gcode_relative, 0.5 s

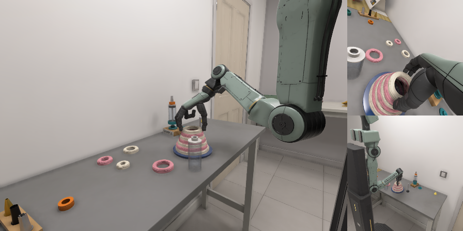R 428 -22 115, 1 1 -100, 79 61 2, 83, tips 19 4 149, 30 106 150, 8 106 150, -13 49 75. Camera -10 541 329, 68 -70 -22, -72 -70 -3

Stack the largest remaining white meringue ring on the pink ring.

G91 G1 X0.1 Y0.0 Z-0.5 A0.0 B0.0 C0.0 S100.3
M100 (thumb) -0.7 -16.2 -0.7
M100 (index) -0.3 13.4 -0.4
M100 (middle) 0.0 13.3 -0.1
M100 (ring) 0.0 0.5 1.4
